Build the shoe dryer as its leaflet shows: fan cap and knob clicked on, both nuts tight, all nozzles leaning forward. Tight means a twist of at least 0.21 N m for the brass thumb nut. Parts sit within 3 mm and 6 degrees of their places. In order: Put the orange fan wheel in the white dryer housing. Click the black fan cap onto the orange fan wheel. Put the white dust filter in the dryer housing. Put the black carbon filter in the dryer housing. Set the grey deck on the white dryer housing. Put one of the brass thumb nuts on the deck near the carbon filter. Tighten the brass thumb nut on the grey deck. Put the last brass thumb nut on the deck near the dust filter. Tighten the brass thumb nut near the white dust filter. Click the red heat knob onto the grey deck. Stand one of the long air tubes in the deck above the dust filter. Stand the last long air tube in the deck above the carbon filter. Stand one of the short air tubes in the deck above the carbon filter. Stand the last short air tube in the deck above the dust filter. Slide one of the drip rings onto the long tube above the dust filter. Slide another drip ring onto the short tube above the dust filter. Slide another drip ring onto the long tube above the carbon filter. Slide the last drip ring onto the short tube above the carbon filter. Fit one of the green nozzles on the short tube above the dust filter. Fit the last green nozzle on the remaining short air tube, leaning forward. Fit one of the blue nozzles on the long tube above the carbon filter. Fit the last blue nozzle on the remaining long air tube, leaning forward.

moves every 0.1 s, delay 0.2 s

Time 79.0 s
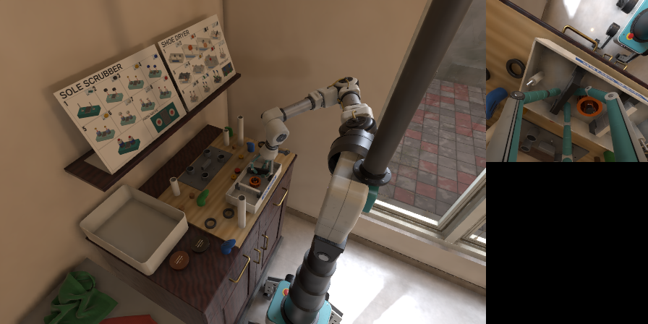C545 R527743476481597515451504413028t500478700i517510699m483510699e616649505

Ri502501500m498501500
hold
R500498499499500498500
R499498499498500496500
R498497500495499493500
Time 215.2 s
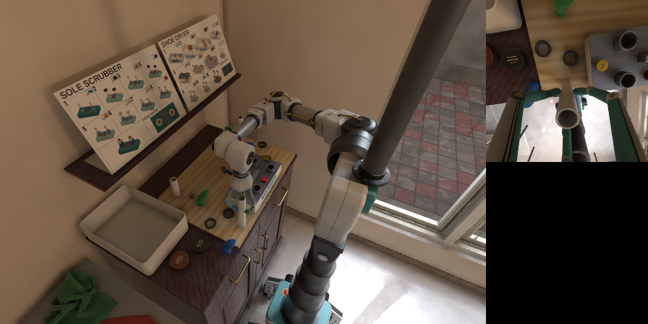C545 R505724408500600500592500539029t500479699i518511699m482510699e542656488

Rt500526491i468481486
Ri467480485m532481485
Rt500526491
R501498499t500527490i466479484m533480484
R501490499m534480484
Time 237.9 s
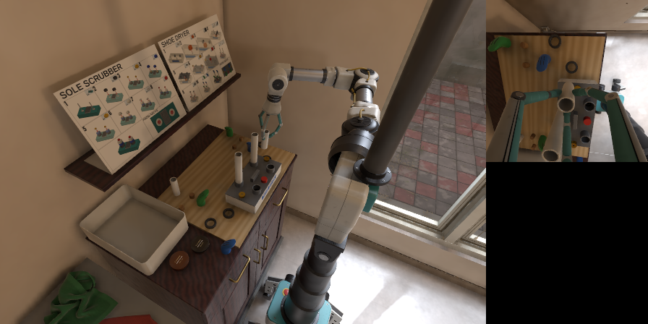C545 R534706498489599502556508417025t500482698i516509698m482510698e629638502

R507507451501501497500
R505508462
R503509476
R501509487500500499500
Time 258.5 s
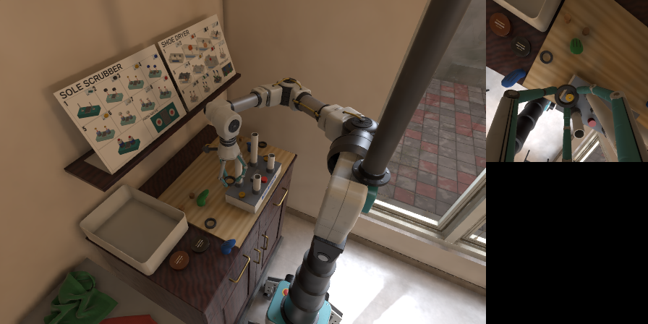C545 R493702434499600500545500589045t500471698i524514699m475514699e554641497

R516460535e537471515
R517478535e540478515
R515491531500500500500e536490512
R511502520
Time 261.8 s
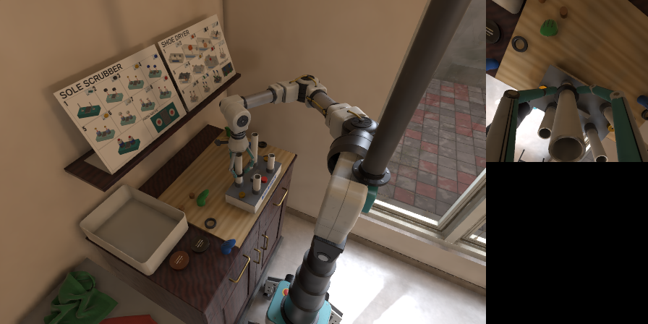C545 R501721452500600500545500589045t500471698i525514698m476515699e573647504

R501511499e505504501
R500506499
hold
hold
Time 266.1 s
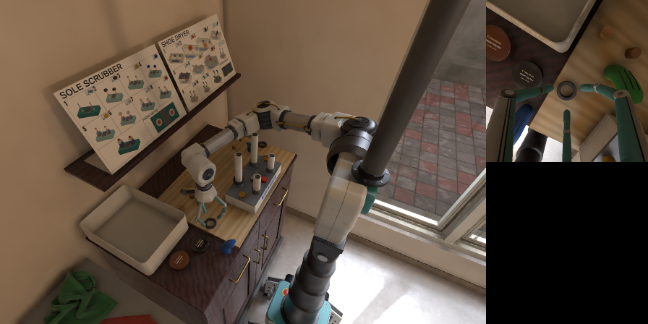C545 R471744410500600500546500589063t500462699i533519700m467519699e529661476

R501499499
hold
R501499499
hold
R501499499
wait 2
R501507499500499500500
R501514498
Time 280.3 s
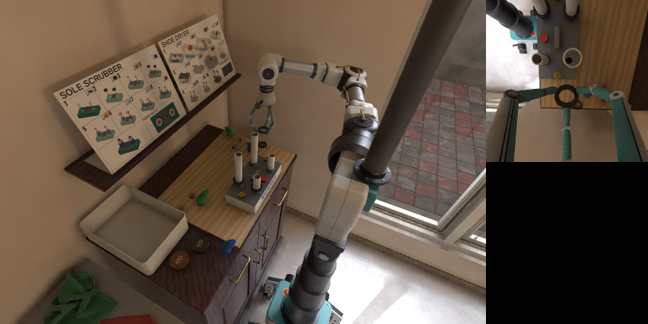C545 R528691499499600500445500584045t500471698i524514699m475514699e613637506

R481491467
R488501477m531484488
R495506487
R499506495
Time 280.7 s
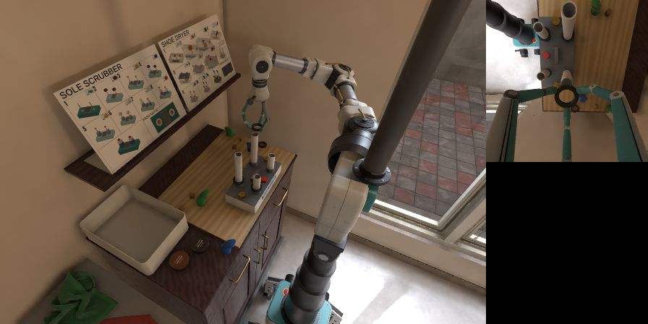C545 R520684487499600501445499584045t500471698i524514699m475514699e602636508

hold
R500501498
hold
hold
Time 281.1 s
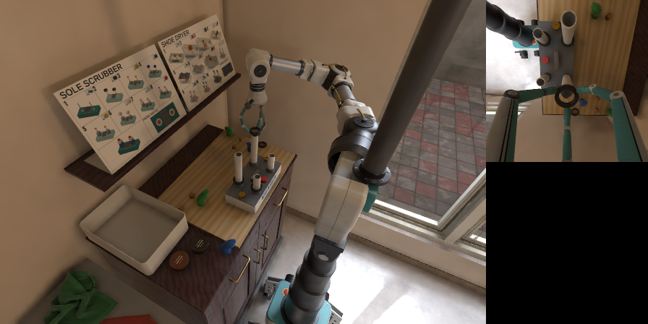C545 R519686486499600501445499584045t500471698i524514699m475515699e602636508

hold
Rt500521494i470483488
R501501498
R500503498
R500504497
R500505497
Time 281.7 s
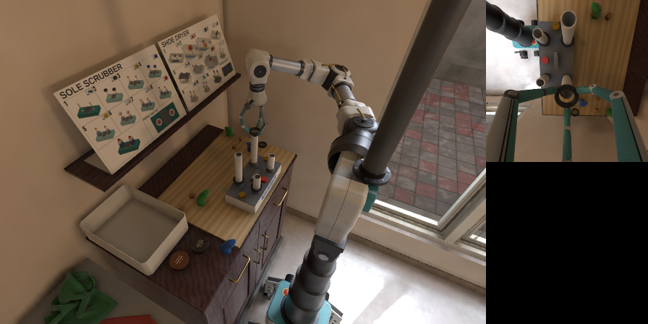C545 R519686486499600501445499584045t500471698i524514699m475515699e602637508

R500505497
R501505498
R501505498
R500504498
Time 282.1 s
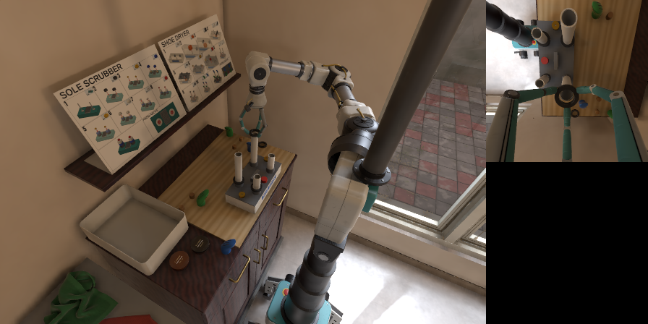C545 R519689485499600501445499584045t500471698i524514699m475515699e602637508

R500502498
hold
hold
Ri469484488m530483488
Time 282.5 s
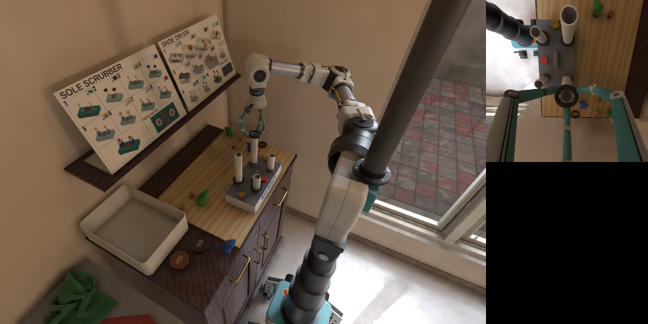C545 R519691485499600501445499584045t500471698i524514699m475515699e602638508

hold
R501501498
R501510498
R501521499
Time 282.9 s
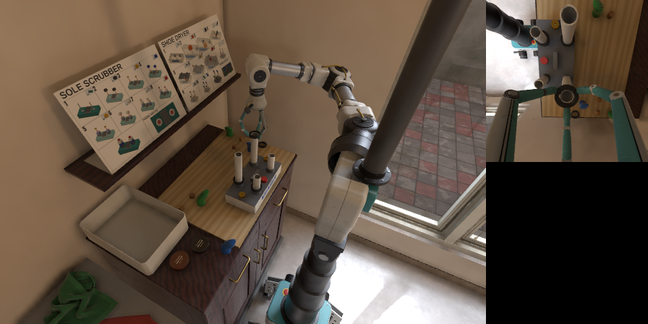C545 R519691485499600501445499584045t500471698i524515699m475514699e603638508

R501535499
R500545499
R500550498
R500550498
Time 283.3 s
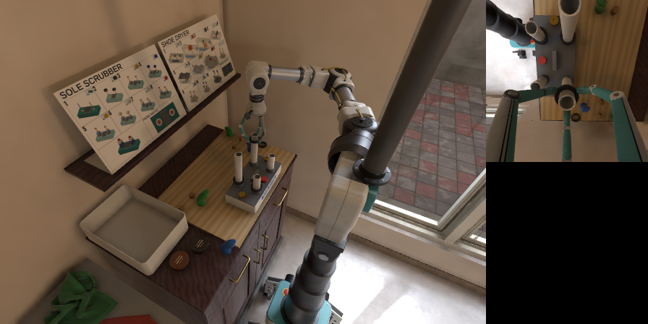C545 R519702485499600501445499584045t500471698i524515699m475514699e604641507

R501545498
R501538498
R501528498
R501520498
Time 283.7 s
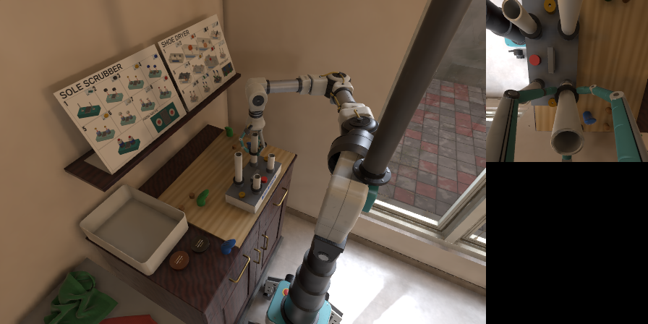C545 R519719485500600501445499584045t500471698i524515699m475514699e605645507

R500514498
R500511498t500520495i470483488m532484488
R501507498
hold
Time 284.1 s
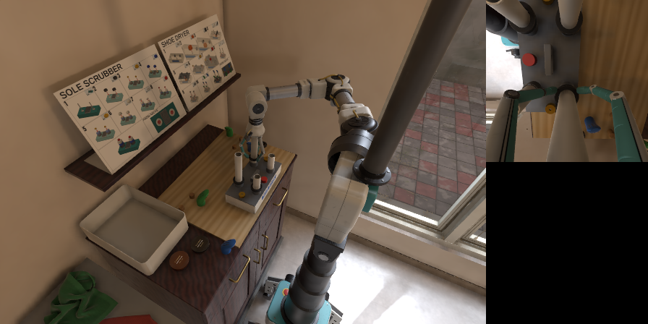C545 R519726485499600501445499584045t500471698i524515699m475515699e605647507

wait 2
R500498499t500510498i484491495m516491495
Rt500499500i500500501m500500501
R500497498i501500500m499500500
Rt500499500i501501500m499501500
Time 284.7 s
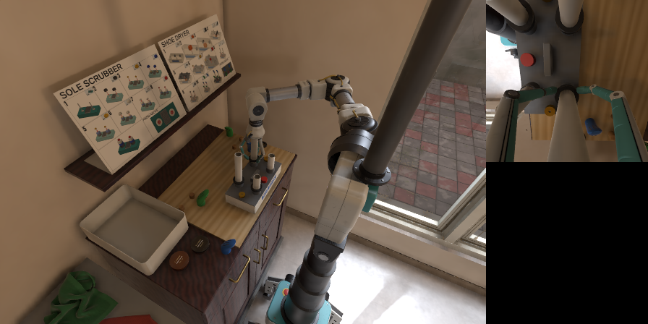C545 R519727485499600501445499584046t500470698i525515699m475515699e605648507

Rt500499500i501501499m499501499
Rt500498500i502501500m499501500
Rt500497500m498501500
Rt500498500i503501500m497501500
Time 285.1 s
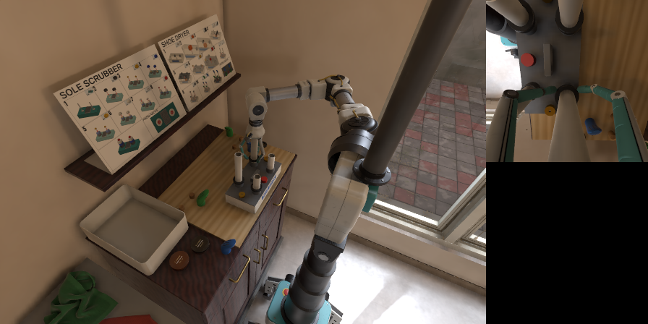C545 R519727485499600501445499584050t500468698i527516699m473516699e605648507

Rt500499501
R501498499t500499501i502501500
R501490499t500499501
R501480499
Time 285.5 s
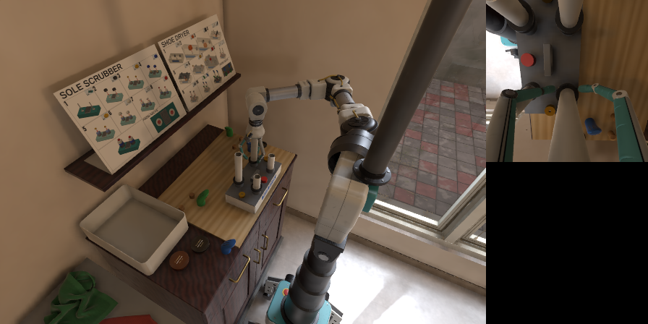C545 R519727485499600501445499584056t500466699i530517699m470518699e605648507

R500467498t500499500
R500457498t500497500i503502500m497502500
R500445498e499483501
R500435498
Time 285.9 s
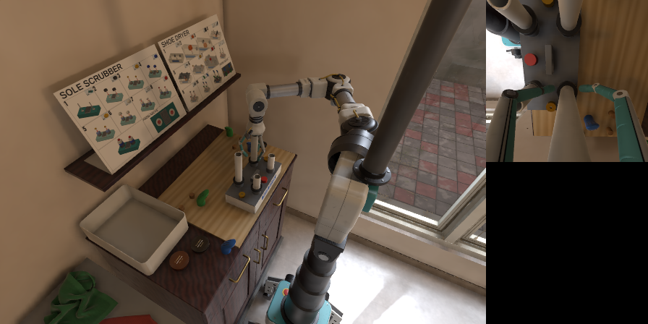C545 R519721485499600501445499584058t500465699i530518699m470518699e606646507

R502431500
R504435504499501499500m500500501
R512457520499502499500
R519483537499503499500
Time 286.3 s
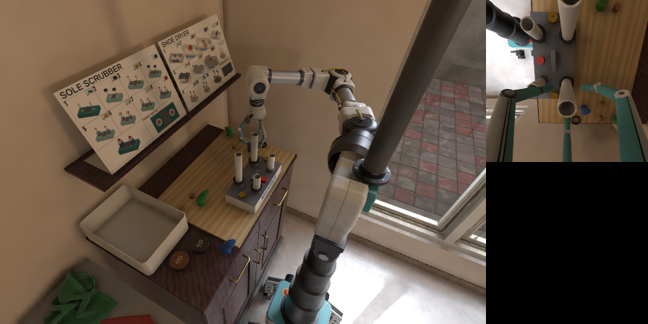C545 R519696486499600501445499584064t500462699i533519699m467519699e604639507

R521513547500504499500
R518533550500505500500
R513546548500505500500
R511550548501505500500
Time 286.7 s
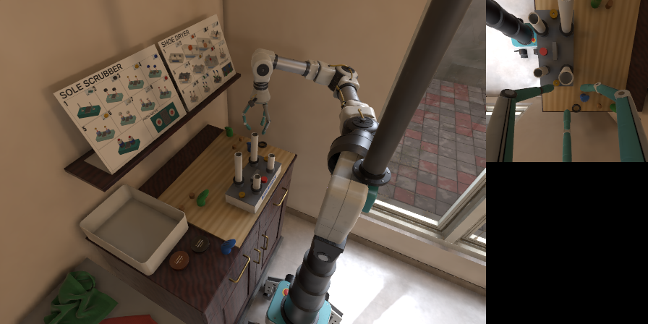C545 R524691496499600499448500585064t500462699i533519699m467519700e611638507

R510551546501504500500
R510551546501504500500
R509551545501504500500
R509552544501504500500
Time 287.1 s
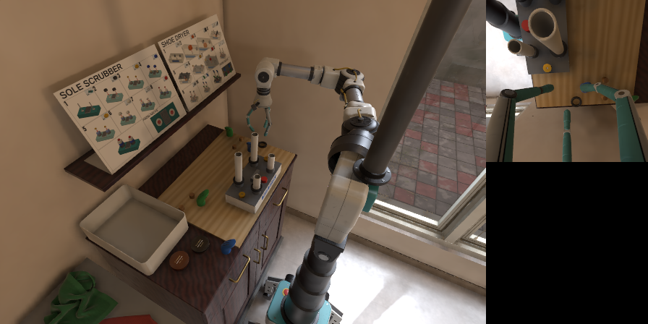C545 R529711517500600499454501589064t500462699i533519699m467519700e617641506

R509550541502504500500
R508547537e492508501
R507541529501503501500
R505534521501502501500
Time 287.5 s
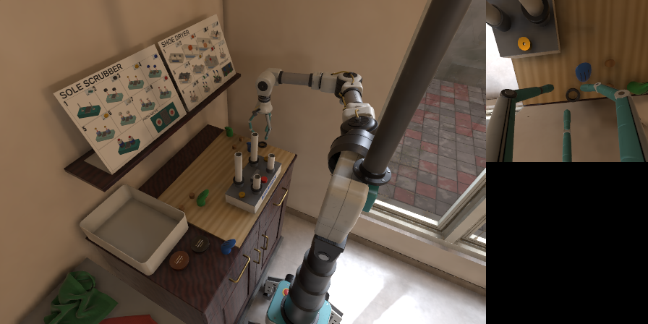C545 R531728531501600499458501591064t500462699i533519699m467519700e616644506

R503526512
R502517505
R501509500501501500500
hold
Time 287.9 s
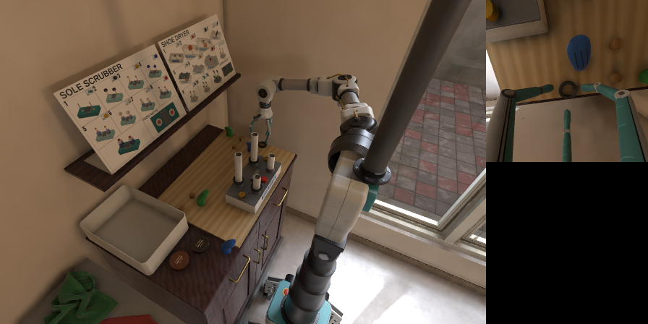C545 R533742541500600499460501592064t500462699i533519699m467519700e613647506

R500499498
hold
hold
hold
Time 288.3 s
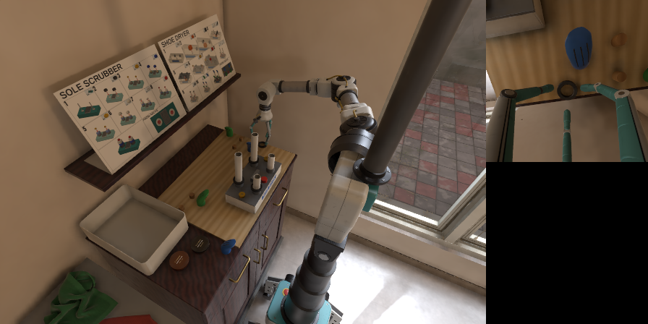C545 R533744541500600500461500592064t500462699i533519699m467519700e613648506

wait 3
R500505498
R500512498500499501500
R500518498
R500518498t500503500i498499501m503498500
R500514498t500508500i493496501m508495500
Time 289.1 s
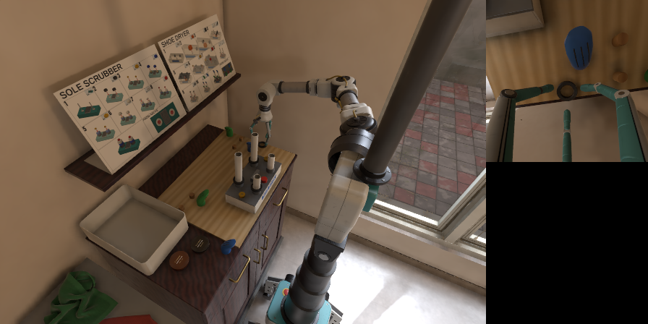C545 R533746541500600500461500592064t500462699i533519699m467519700e612648506

R500510499t500501500i499499500m502499500
R501505499t500508498i490494497m510494497
Rt500503500i497498500m503498500
Rt500504501i497498501m503498501
